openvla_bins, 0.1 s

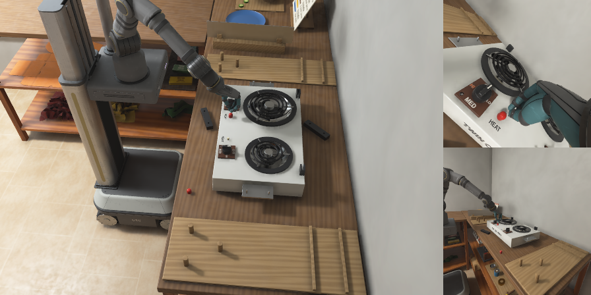R 35 -143 1498, 2 68 73, 100 6 -8, 0, tips 12 35 103, 18 43 105, 4 41 105. Base. Camera 1140, 0 -67 -74

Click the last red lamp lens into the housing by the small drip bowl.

127 124 123 128 128 128 7 128 122 129 129 133 130 127 134 129 128 128 128
